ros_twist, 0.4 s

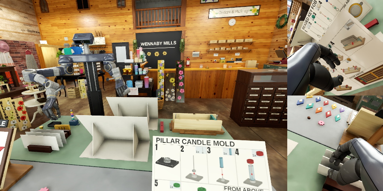R 625 -206 1052, 14 31 -94, 91 -42 -1, 14, tips 15 32 124, 24 61 125, 6 61 126, -10 40 66, -21 39 59. L 441 267 1096, 10 33 -94, -96 29 0, 24, tips 15 -27 124, 24 -67 125, 6 -66 126, -10 -40 66, -21 -39 59. Base. Camera 1587 127 1446, -91 27 -30, 29 96 -3

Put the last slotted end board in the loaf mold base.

right_twist: {linear: {x: 0.000, y: 0.000, z: 0.000}, angular: {x: 0.00, y: 0.00, z: 0.00}}
right_gripper: {position: 0.013}
right_thumb: {thumb_x: 0.000, thumb_y: 0.000, thumb_z: 0.000}
right_index: {index_x: 0.000, index_y: 0.000, index_z: 0.000}
right_middle: {middle_x: 0.000, middle_y: 0.000, middle_z: 0.000}
right_ring: {ring_x: 0.000, ring_y: 0.000, ring_z: 0.000}
right_little: {little_x: 0.000, little_y: 0.000, little_z: 0.000}
left_twist: {linear: {x: 0.000, y: 0.000, z: 0.000}, angular: {x: 0.00, y: 0.00, z: 0.00}}
left_gripper: {position: 0.024}
left_thumb: {thumb_x: 0.000, thumb_y: 0.000, thumb_z: 0.000}
left_index: {index_x: 0.000, index_y: 0.000, index_z: 0.000}
left_middle: {middle_x: 0.000, middle_y: 0.000, middle_z: 0.000}
left_ring: {ring_x: 0.000, ring_y: 0.000, ring_z: 0.000}
left_little: {little_x: 0.000, little_y: 0.000, little_z: 0.000}
cmd_vel: {linear: {x: -0.028, y: -0.099}, angular: {z: 0.001}}
